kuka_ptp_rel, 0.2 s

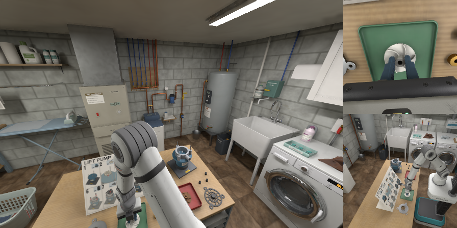R joints -32 34 128 0 18 31, 403 211 27, 0 0 -100, 0 -100 0, 21. Torso joints 592. Base. Camera 12 121 780, 87 -29 -39, -32 -95 0

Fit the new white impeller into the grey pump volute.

PTP_REL {A1 0.73, A2 -4.39, A3 0.12, A4 0.02, A5 4.27, A6 -0.74}
GRIP(0.0)
